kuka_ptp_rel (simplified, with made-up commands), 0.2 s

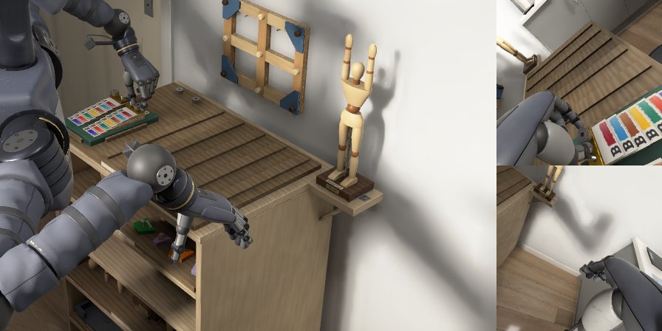R joints 107 108 -82 137 -83 74 -168, 341 -359 257, 0 0 -100, 94 34 0, 96, tips 15 -12 123, 21 106 124, 4 106 125, -13 107 122, -28 104 102. L joints 29 108 -64 97 -30 52 82, 325 515 75, -1 0 -100, -51 86 0, 12, tips 15 -27 125, 15 -64 125, 7 -45 62, -10 -42 56, -22 -42 51. Torso joints 642. Base. Camera 126 -1453 1109, 21 82 -53, 97 -23 4

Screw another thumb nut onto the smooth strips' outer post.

R: PTP_REL {A1 -0.10, A2 0.01, A3 -0.16, A4 0.07, A5 -0.19, A6 -0.19, A7 0.04}
L: PTP_REL {A1 -0.54, A2 5.75, A3 -4.65, A4 9.40, A5 4.63, A6 -20.69, A7 14.17}
L: GRIP(15.6)
L: SET_thumb({thumb_x 0.4, thumb_y 1.9, thumb_z 0.0})
SET_torso({t1 1.1})
